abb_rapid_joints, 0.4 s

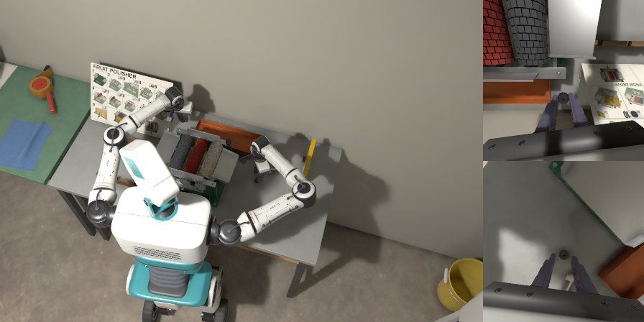R joints 105 57 -112 103 -84 80 -74, 456 -304 55, 0 0 -100, 89 46 0, 40. L joints 97 10 -92 51 -94 83 -138, 662 91 135, 26 0 -97, -1 100 0, 27. Torso joints 351. Base. Camera -559 -346 1832, 52 6 -85, 15 -99 2
T_ROB_R: MoveAbsJ [105.2,57.3,-111.9,102.9,-84.0,79.6,-73.6], vmax, fine, tool0;
T_ROB_R: g_MoveTo 40.0;
T_ROB_L: MoveAbsJ [96.9,9.6,-91.6,50.8,-94.5,82.6,-137.5], vmax, fine, tool0;
T_ROB_L: g_MoveTo 26.8;
Set_torso [351.4];
Set_base [0.0,0.0,0.0];

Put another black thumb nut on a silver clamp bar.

T_ROB_R: MoveAbsJ [105.3,57.3,-111.9,102.9,-84.0,79.6,-73.5], vmax, fine, tool0;
T_ROB_L: MoveAbsJ [101.8,13.1,-91.4,63.9,-93.8,90.1,-114.8], vmax, fine, tool0;
T_ROB_L: g_MoveTo 1.0;
Set_base [-0.1,0.0,0.0];
